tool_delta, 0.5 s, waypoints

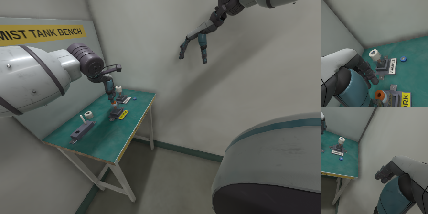R 176 146 634, 0 100 0, -75 0 66, 119, tips 21 -14 152, 30 130 154, 6 130 155. L -270 318 507, 1 100 1, 32 1 -95, 36, tips 21 -29 153, 30 -86 155, 6 -86 155. Base. Camera 1250, 0 61 79, 100 0 0

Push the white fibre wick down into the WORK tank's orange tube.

R500500500 L500502484499499500499t500500500i500500500m500500500 B500500500
